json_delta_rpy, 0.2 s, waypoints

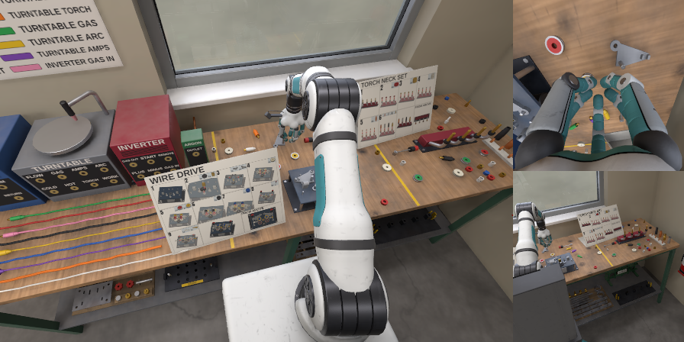R 719 -144 951, -1 0 -100, 38 -92 0, 20, tips 0 -18 147, 17 -5 147, 11 14 146, -11 14 146, -17 -6 147. Base. Camera 16 169 1702, 59 -14 -80, -23 -97 0

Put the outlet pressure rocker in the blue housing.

{"arm": {"position": {"x": 32.9, "y": 2.5, "z": -12.8}, "rotation": {"roll": -0.2, "pitch": -0.5, "yaw": 16.3}, "index": {"index_x": 0.1, "index_y": 0.0, "index_z": 0.0}, "middle": {"middle_x": 0.0, "middle_y": -0.1, "middle_z": 0.8}, "ring": {"ring_x": 0.0, "ring_y": 0.8, "ring_z": 0.8}, "little": {"little_x": -0.1, "little_y": 0.1, "little_z": 0.0}}, "base": {"forward": 0.0, "left": -0.1, "turn_left": 0.0}}
